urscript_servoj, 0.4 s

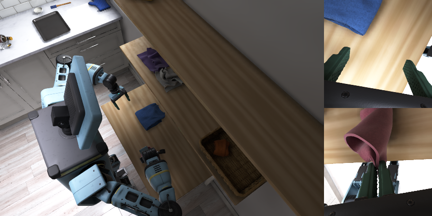R joints 107 59 -118 141 82 -57 79, 265 -176 987, -1 30 -95, 1 -95 -30, 5. L joints 74 76 -87 128 83 -57 -25, 325 263 954, 10 -39 -92, -97 -26 0, 90. Torso joints 517. Base. Camera 158 -553 2236, 26 43 -87, 85 -53 -1
servoj([1.8639, 1.0352, -2.0512, 2.4532, 1.4232, -0.9914, 1.3835]) # right
rq_move(243) # right
servoj([1.2848, 1.3285, -1.5111, 2.2423, 1.4495, -0.9866, -0.4359]) # left
rq_move(46) # left
set_torso([0.517])
set_base([0.000, 0.000, 0.0000])

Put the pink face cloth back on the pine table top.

servoj([1.8121, 1.2020, -2.1758, 2.4278, 1.3441, -0.8684, 1.1970]) # right
rq_move(247) # right
servoj([1.2853, 1.3283, -1.5109, 2.2428, 1.4490, -0.9876, -0.4350]) # left
